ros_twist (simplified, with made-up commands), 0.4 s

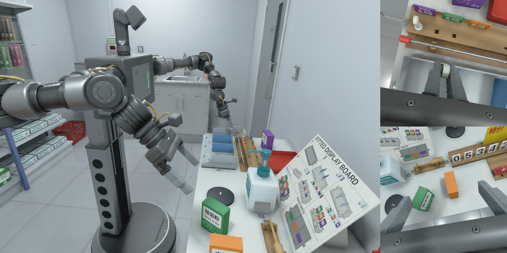R 472 -550 291, 70 0 -72, 0 -100 0, 110. L 595 275 111, 48 2 -88, 5 -100 0, 11. Base. Camera 544 -998 607, -15 91 -38, 99 17 1

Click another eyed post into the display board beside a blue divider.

right_twist: {linear: {x: 0.000, y: 0.000, z: 0.000}, angular: {x: 0.00, y: 0.00, z: 0.00}}
right_gripper: {position: 0.110}
left_twist: {linear: {x: -0.213, y: -0.071, z: 0.003}, angular: {x: 0.00, y: 0.00, z: 0.00}}
left_gripper: {position: 0.000}
cmd_vel: {linear: {x: 0.000, y: 0.000}, angular: {z: 0.000}}
